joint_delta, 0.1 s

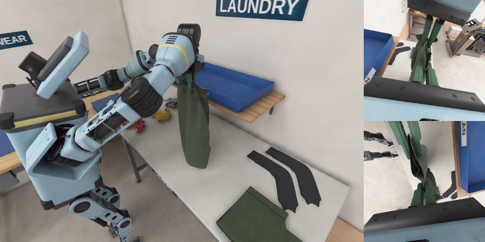R joints 135 30 -103 55 -68 109 -64, 536 -292 522, 5 2 -100, 100 0 5, 7. L joints 102 -13 -44 42 95 -72 -39, 533 -210 514, 0 -88 -47, -100 1 0, 8. Torso joints 511. Base. Camera 80 -851 860, 46 66 -59, 80 -60 -6

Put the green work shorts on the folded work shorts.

R500500500499500501499498 L499500500501500501500497 B500500500
